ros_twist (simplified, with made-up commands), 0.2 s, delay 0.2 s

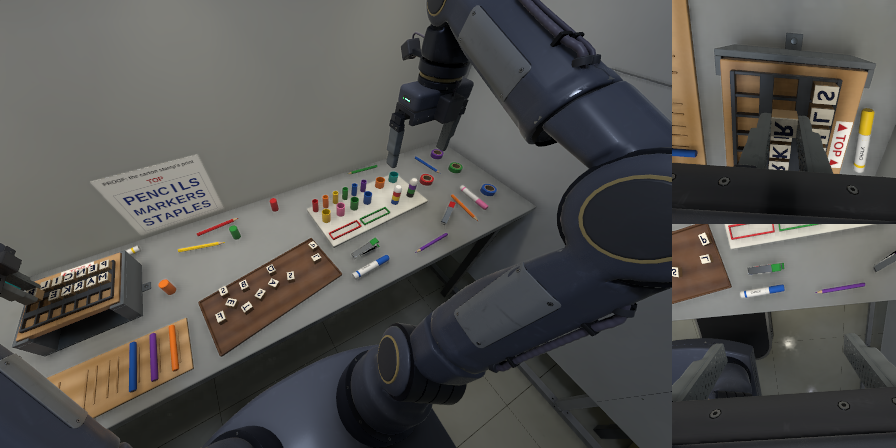R 336 -364 377, 0 0 -100, 0 -100 0, 110. L 559 447 137, 0 0 -100, 100 1 0, 23. Base. Camera 41 -36 648, 58 -30 -76, -46 -89 0

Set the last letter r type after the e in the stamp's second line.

right_twist: {linear: {x: 0.000, y: 0.000, z: 0.000}, angular: {x: 0.00, y: 0.00, z: 0.00}}
right_gripper: {position: 0.110}
left_twist: {linear: {x: 0.003, y: 0.002, z: -0.061}, angular: {x: 0.00, y: 0.00, z: 0.00}}
left_gripper: {position: 0.000}
cmd_vel: {linear: {x: 0.000, y: 0.000}, angular: {z: 0.00}}
